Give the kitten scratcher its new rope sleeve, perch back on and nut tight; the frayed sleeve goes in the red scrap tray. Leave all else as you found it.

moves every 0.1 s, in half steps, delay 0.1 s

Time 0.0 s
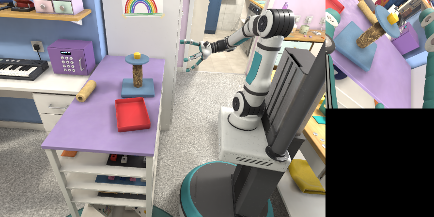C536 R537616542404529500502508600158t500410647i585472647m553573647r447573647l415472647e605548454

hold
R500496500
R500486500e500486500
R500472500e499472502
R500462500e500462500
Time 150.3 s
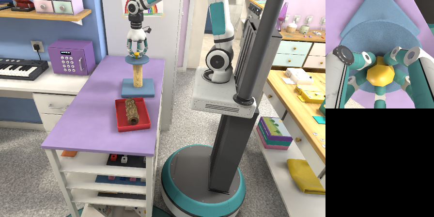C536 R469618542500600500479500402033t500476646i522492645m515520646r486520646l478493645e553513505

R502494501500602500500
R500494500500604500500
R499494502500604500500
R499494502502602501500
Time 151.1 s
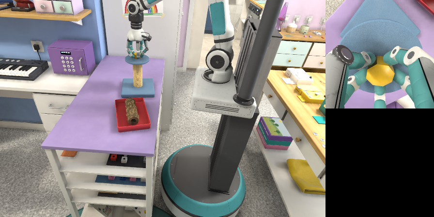C536 R469618542500600500402500522033t500476646i522492645m515520646r486520646l478492645e553513505

R501494503500602500500
R501494503502602501500
R501494503502602501500
R501494503500604500500
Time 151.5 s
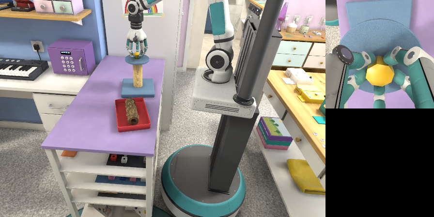C536 R469618542500600500446500584032t500476646i522492645m514520645r485519646l478492645e553513505

R501494503500604500500
R501494503500602500500t500518490i479509487m487480486l520509488
R501494503502602501500
R501494503502604501500
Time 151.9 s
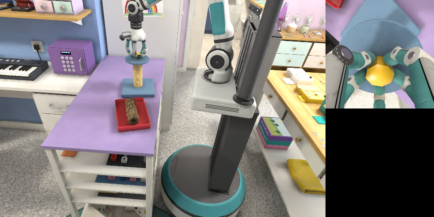C536 R469618542500600500522500598033t500476646i522493645m514520645r485519646l478492645e553513505

R501494503500604500500
R503494504500602500500
R503494504502602501500
R503494504502602501500
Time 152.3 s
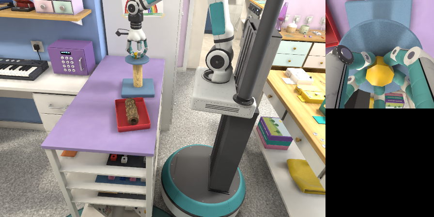C536 R468618542500600500585500553033t500476646i522493645m514520645r485519646l478492645e553513505

R501492503500602500500t500516492i481508489m488481488r513480487l518508490
R501492503500570500500t500508497i491504496m495491496r506490495l509504496
Rt500499500i499500500m500499500r500499500l500499500
Ri501500500m500500499r499500500
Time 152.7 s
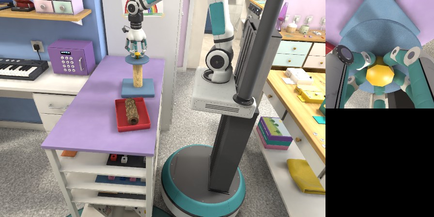C536 R468618542500600500599500487033t500476646i522493645m514520646r485520646l477492645e553513505

R502494501500496500500t500499499m500500499r500500499l500500499
R502496501500494500500i501500499m500500499r500500499l500500499
R504498502500492500500t500498499i502499499m501501499r500500499l499500499
R504498502499464502500t500495500i505498500m503503500r497504499l495499500
